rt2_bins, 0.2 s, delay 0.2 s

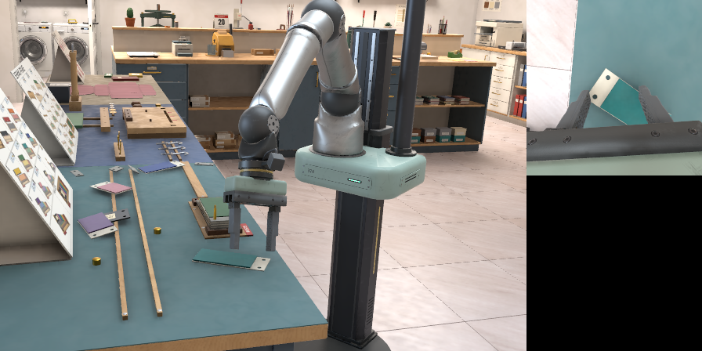R 716 214 38, 33 23 -91, 87 -45 20, 65. Camera 1544 838 471, -78 -57 -28, -60 80 4

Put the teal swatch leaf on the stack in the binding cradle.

0 132 121 130 106 149 185 104
